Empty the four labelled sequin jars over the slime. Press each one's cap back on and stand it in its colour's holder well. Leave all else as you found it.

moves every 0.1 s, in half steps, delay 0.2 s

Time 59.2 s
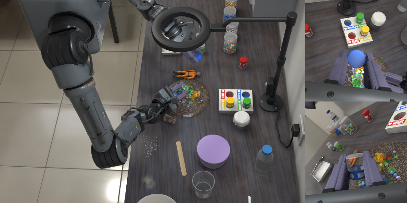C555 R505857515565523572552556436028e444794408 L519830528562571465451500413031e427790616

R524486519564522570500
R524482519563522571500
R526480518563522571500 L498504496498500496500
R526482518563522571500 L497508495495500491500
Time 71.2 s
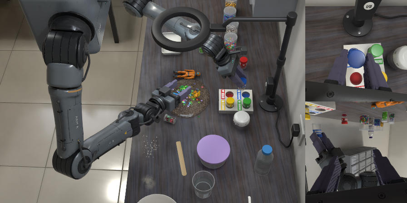C555 R503842504565523572424517563060e417792400 L564854514555581482470500405031e462800578

L500518500
hold
L500500500
hold
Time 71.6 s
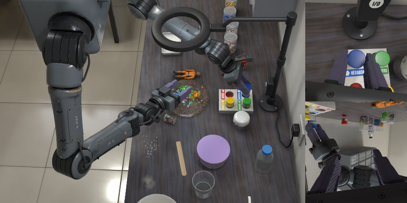C555 R503842505565523572424517563060e417792400 L568861513555582484472500404031e466799575

hold
hold
hold
hold
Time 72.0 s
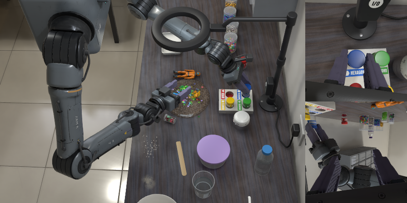C555 R503842505565523572424517563060e417792400 L568861513555582484472500404031e466799575

hold
hold
hold
hold
